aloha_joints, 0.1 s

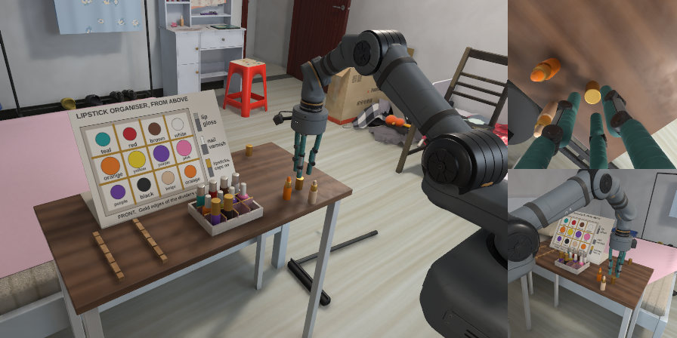R joints -2 14 56 68 -17 66 59, 678 -89 826, 0 1 -100, 100 1 0, 32. Torso joints 717. Base. Camera -10 655 1375, 68 -55 -48, -60 -80 6
[-0.043, 0.251, 0.986, 1.180, -0.304, 1.146, 1.032, 0.25, 0.717, 0.000, 0.000, 0.000]

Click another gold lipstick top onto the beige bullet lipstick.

[-0.045, 0.252, 1.000, 1.173, -0.310, 1.139, 1.054, 0.25, 0.717, 0.000, 0.000, 0.000]
